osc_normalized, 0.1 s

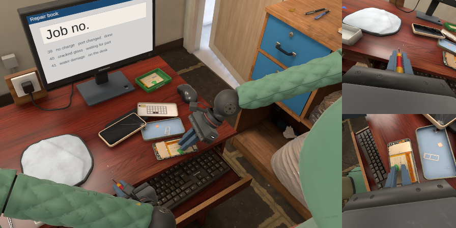R 608 -194 21, 15 66 -74, 97 -22 0, 13. L 569 58 24, 92 9 -38, 10 -99 0, 13. Base. Camera 95 211 824, 58 -40 -71, -53 -85 4

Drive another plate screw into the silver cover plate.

[0.000, 0.000, 0.000, 0.000, 0.000, 0.000, 0.76, 0.000, 0.000, 0.000, 0.000, 0.000, 0.000, 1.00, 0.000, 0.000, 0.000]
